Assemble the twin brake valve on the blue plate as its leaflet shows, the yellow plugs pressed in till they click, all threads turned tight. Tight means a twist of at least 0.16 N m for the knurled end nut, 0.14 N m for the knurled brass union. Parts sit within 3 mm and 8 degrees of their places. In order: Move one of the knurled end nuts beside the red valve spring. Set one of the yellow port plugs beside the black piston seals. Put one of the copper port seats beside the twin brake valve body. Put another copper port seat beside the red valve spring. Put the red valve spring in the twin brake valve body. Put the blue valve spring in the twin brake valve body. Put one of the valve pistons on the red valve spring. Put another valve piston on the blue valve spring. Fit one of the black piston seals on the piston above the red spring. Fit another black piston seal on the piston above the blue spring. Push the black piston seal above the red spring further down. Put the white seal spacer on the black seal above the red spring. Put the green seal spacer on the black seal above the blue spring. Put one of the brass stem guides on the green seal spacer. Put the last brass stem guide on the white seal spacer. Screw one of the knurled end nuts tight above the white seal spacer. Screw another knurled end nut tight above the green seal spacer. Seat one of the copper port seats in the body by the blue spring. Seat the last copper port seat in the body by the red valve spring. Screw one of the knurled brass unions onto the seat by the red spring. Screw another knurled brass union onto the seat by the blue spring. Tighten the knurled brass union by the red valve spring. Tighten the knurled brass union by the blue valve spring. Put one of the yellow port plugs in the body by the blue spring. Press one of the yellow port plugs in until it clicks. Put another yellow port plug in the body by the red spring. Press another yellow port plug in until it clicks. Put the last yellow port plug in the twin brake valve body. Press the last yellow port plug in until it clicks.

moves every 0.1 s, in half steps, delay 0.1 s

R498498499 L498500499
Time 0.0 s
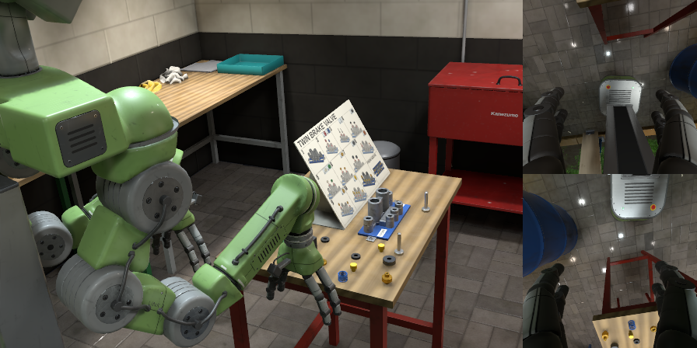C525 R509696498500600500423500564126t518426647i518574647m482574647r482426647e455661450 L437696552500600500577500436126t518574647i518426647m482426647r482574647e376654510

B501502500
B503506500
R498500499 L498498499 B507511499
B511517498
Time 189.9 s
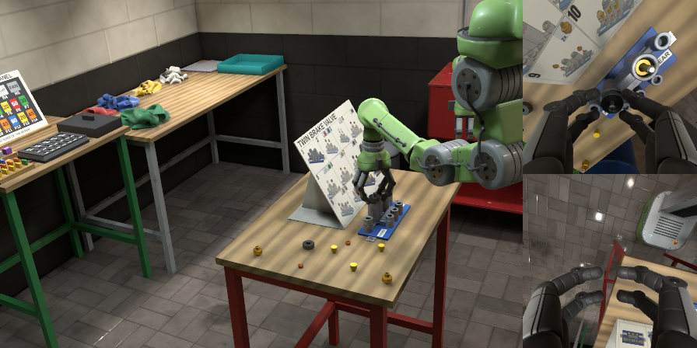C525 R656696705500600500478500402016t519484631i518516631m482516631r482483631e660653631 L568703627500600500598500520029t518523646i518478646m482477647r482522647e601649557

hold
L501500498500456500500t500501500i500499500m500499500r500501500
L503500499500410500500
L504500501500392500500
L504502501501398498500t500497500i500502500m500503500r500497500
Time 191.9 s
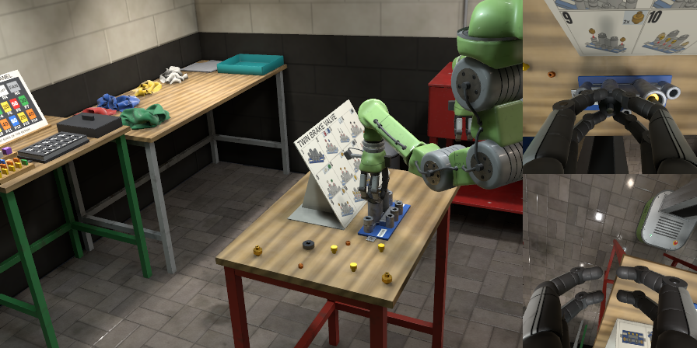C525 R656696705500600500478500402016t519484631i518516631m482516631r482483631e660653631 L569704627500600500552500585005t519510644i518489645m482488645r482512645e600653558

L501496498502518501500i500520490
L501496498502526501500m500518491
L501496498500528500500t499490495r500480491
L503496499500526500500t499491496i500519491m500517492r500481491
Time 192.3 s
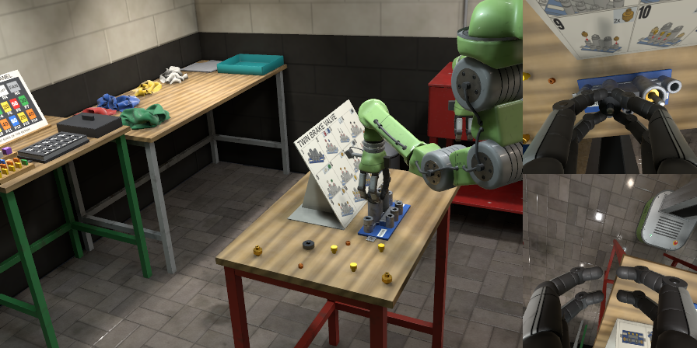C525 R656696705500600500478500402016t519484631i518516631m482516631r482483631e660653631 L569704627500600500563500578004t520509644i518489645m482489645r482513645e600653557

L503496499500526500500t498493496i500517492m500515493r500483492
L503496499500528500500t498494497i500516493m500513494r500484493
L502496501500530500500t498495498i500515494m500511495r500486494
L502496501502526501500t497497498i500514494m500509495r500487494
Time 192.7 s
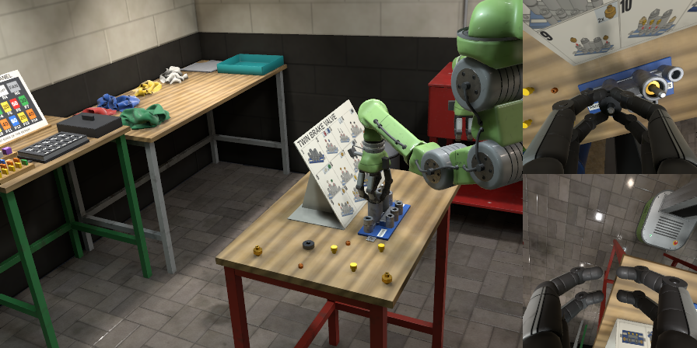C525 R656696705500600500478500402016t519484631i518516631m482516631r482483631e660653631 L569704627500600500576500565003t521507644i518488645m482491645r482513645e600652557

L501498498500492500500i500513495m500508496r500488495
hold
hold
hold
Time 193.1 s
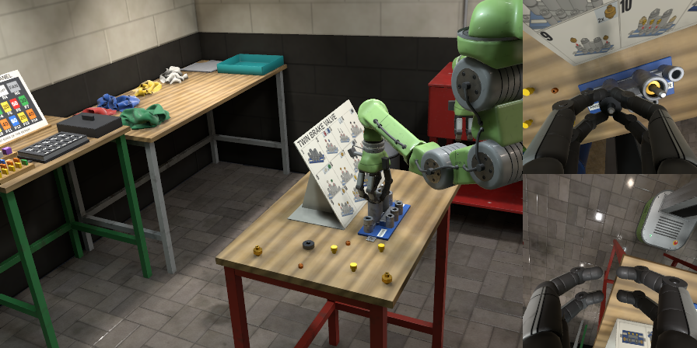C525 R656696705500600500478500402016t519484631i518516631m482516631r482483631e660653631 L569704627500600500575500566004t521508644i518489645m482491645r482513645e600652558

hold
Lt499498499i500512495m500507496r500489495
L503498499502502501500t499503501i500504498m500500499r500496498
Lt499510502i500494501m500491501r500505501
Lt498513503i500490502m500487502r500509502
Lt498512502i500490501m500487502r500510501
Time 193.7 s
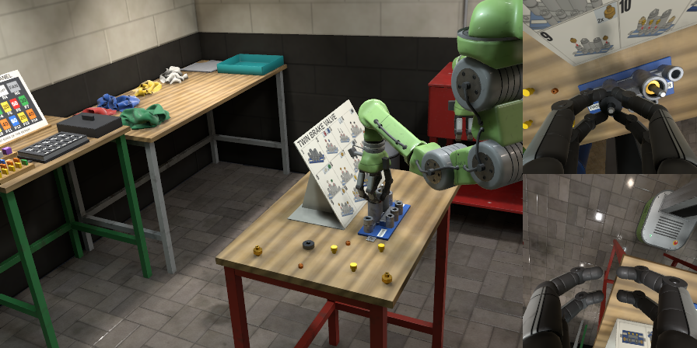C525 R656696705500600500478500402016t519484631i518516631m482516631r482483631e660653631 L569704627500600500575500566009t521511644i518487645m482489645r482514645e601652557

Lt498507501i500492501r500507501
Lt499502500i500497500m500497500r500503500
Lr500500501
L502500494i500501500m500501500r500499500
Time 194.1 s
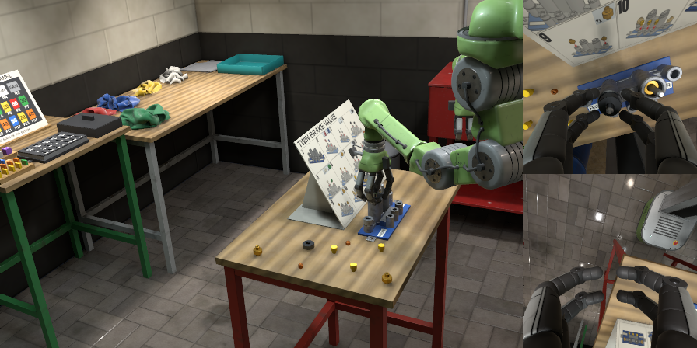C525 R656696706500600500478500402016t519484631i518516631m482516631r482483631e660653631 L569704627500600500576500565030t519523647i518477647m482477646r482523647e601652557

L502500494
hold
hold
L499470496i500499500m500499500r500501500
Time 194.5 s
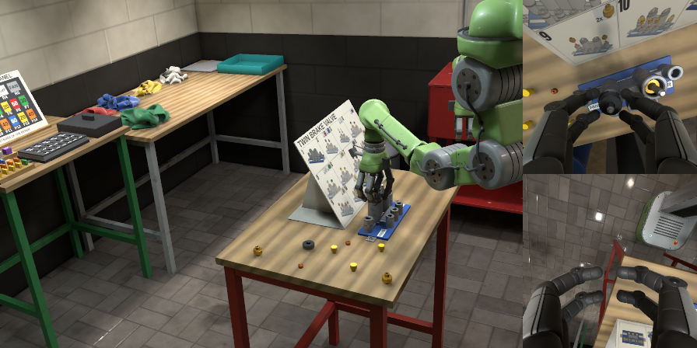C525 R656696705500600500478500402016t519484631i518516631m482516631r482483631e660653631 L569704627500600501576500565029t519523646i518478647m482478646r482522647e601652557

L498440495500498500500
L488422492500488500500t500501500
L476422483500476500500
L451458470498456499500
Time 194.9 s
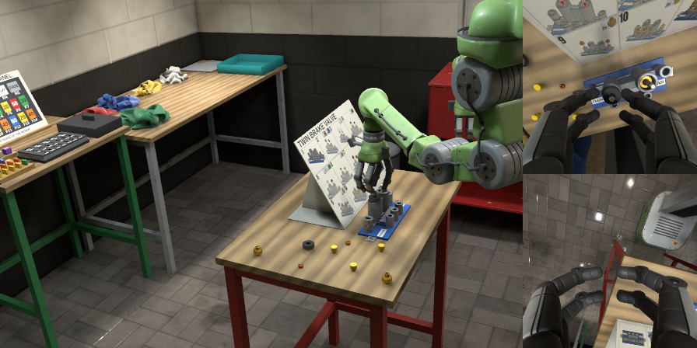C525 R656696705500600500478500402016t519484631i518516631m482516631r482483631e660653631 L568693626500600501573500568030t519523646i518477647m482477646r482523647e600647557

L427502459498436499500
L413536452500424500500
L409552451500420500500
L410558449500420500500
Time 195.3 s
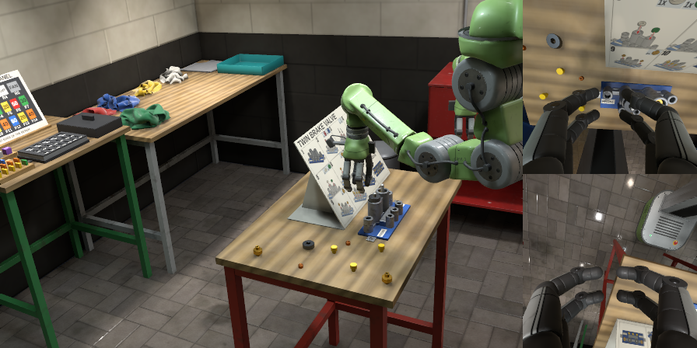C525 R656696705500600500478500402016t519484631i518516631m482516631r482483631e660653631 L554691619500600500538500592031t519524646i518477647m482477646r482523647e595647557

L410558449499420502500
L412558450499420502500
L414558450499420502500
L419556454501426503500
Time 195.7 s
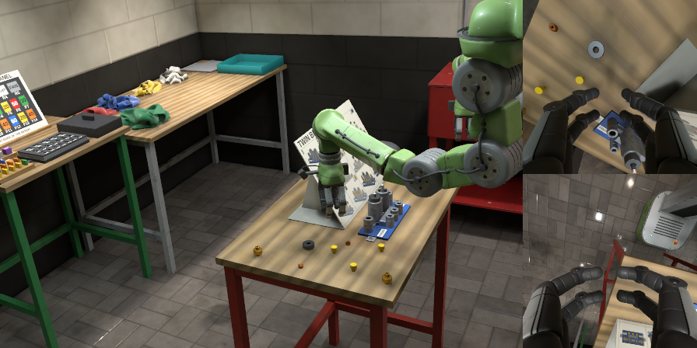C525 R656696705500600500478500402016t519484631i518516631m482516631r482483631e660653631 L534704609501600500479500598031t519524646i518477647m482477646r482523647e588655556

L429550460501438503500
L452538472499456502500
L474524484499474502500
L490512492
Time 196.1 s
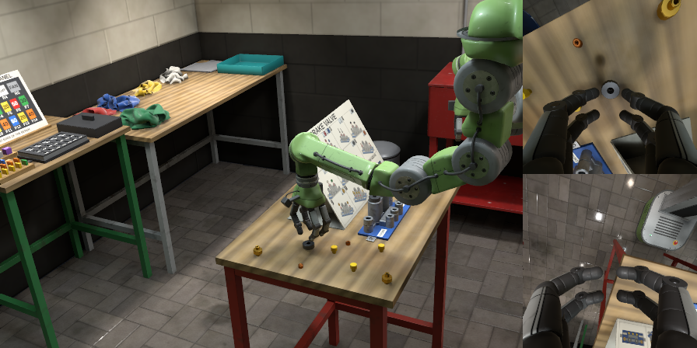C525 R656696705500600500478500402016t519484631i518516631m482516631r482483631e660653631 L519715601501600500437501578031t519524646i518477647m482477646r482523647e581658555

L499502497501498503500
hold
hold
hold
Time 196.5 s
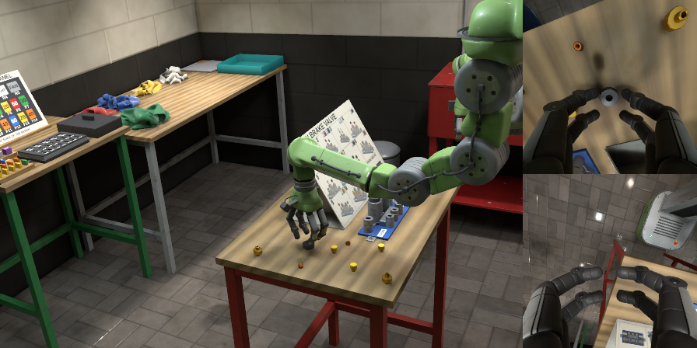C525 R656696705500600500478500402016t519484631i518516631m482516631r482483631e660653631 L518716600500600500434500575031t519524646i518477647m482477646r482523647e580659555

hold
hold
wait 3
L501514498
L501530496t500498500i500503500m500502500r500497500
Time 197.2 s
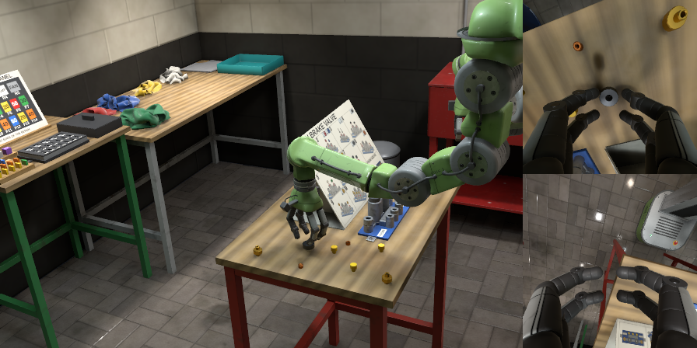C525 R656696705500600500478500402016t519484631i518516631m482516631r482483631e660653631 L517716600500600500434500575031t519524646i518477647m482477646r482523647e580659555

L501530496t500495500i500505500m500505500r500495500
L501520498i500505500r500495500
L501510498t500495500i500505500m500505500r500495500
Lt500496500i500505500m500505500r500496500
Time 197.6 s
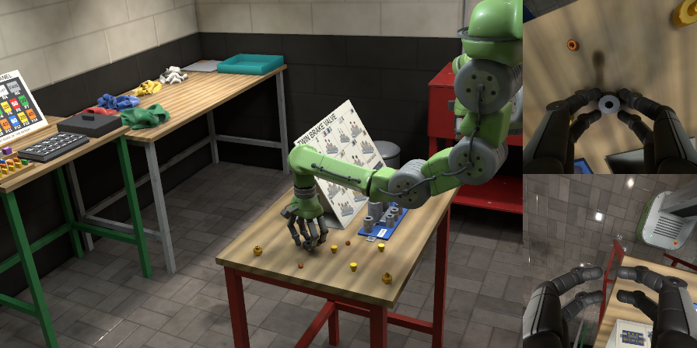C525 R656696705500600500478500402016t519484631i518516631m482516631r482483631e660653631 L517722600500600500434500575023t519519646i518481647m482481646r482519647e580660555

Lt500498500i500504499m500503499r500496499
Lt500495498i500509497m500508497r500491497
Lt500491496i500514494m500513494r500486494
L502496501500498500500t500490496i500516493m500515494r500484493
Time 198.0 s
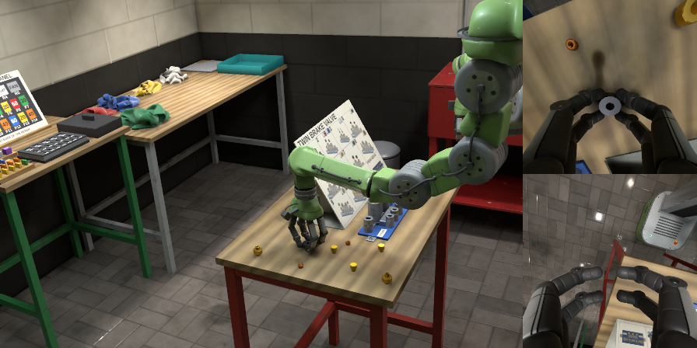C525 R656696705500600500478500402016t519484631i518516631m482516631r482483631e660653631 L517723600500600500434500575014t519515646i518486646m482485646r482515646e580661555

L514480507500490500500
L531462520500478500500m500511496
L554452534500462500500
L570446548500450500500
